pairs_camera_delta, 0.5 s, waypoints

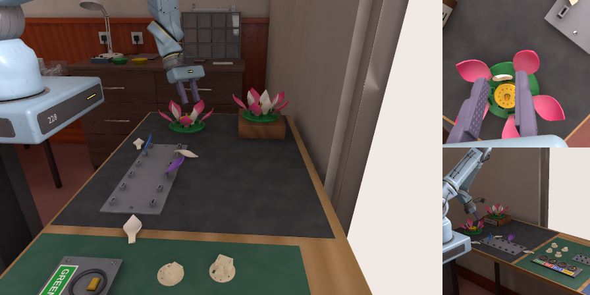R -98 -135 783, 28 96 5, -73 25 -64, 31. Camera 324, 0 -90 -44

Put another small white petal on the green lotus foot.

position x=+15 y=+10 z=-57 rotation rx=+13.2 ry=-13.5 rz=+9.1 grip=+3
